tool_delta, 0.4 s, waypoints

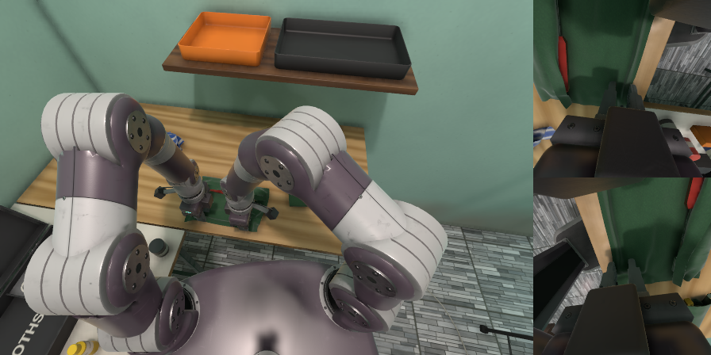R -67 678 285, -1 100 0, 16 0 99, 23. L -202 677 315, -1 100 -1, -17 -1 -99, 23. Base. Head -6 56. Camera 1459, 0 83 56, 100 0 0

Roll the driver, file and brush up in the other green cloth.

R500499510499500501500 L500500509501501499500 B500500500 E501500
